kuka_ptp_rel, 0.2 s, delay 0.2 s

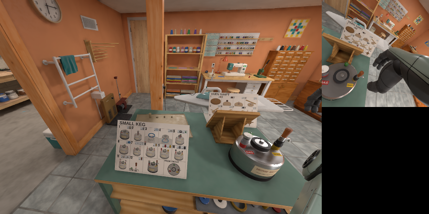R joints -19 90 48 21 -105 -22, 763 326 413, 0 1 -100, 61 80 1, 59, tips 19 17 149, 30 96 150, 8 96 150, -13 49 80. Torso joints 454. Base. Head 78 30. Camera 49 88 660, 18 85 -50, 98 -21 0

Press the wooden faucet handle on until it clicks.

PTP_REL {A1 0.21, A2 0.93, A3 -0.46, A4 -0.34, A5 -0.63, A6 0.06}
GRIP(59.9)
